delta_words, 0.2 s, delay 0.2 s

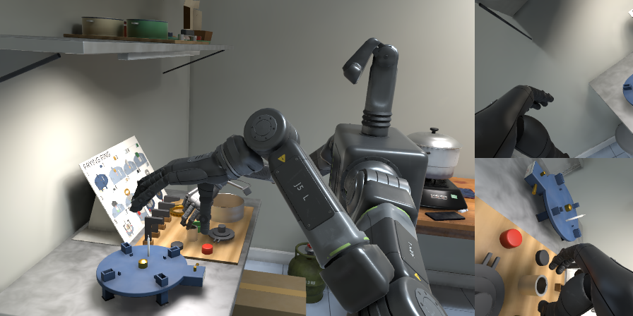R -116 571 1197, -37 91 20, -49 0 -87, 52, tips 15 13 124, 24 80 126, 6 81 125, -10 40 66, -21 39 60. L -93 287 622, -30 95 5, 94 30 -15, 96, tips 15 12 123, 21 -106 124, 4 -106 125, -13 -107 122, -28 -104 102. Base. Camera 1510, 2 28 96, 100 -5 0

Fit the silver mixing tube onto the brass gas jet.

R left 1 down 3 tipaway 0 close 1t500500500i500500500m500500500r500501499l500500500 L right 0 B500500500
